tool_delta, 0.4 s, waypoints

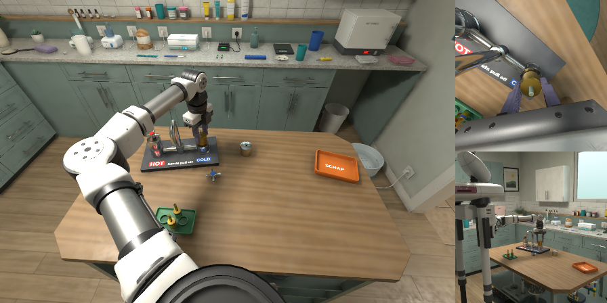R -102 511 585, 1 100 0, 53 -1 85, 39. Base. Head -4 46. Camera 1460, 0 72 70, 100 0 0

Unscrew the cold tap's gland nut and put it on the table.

R501501500500500443490 B500500500
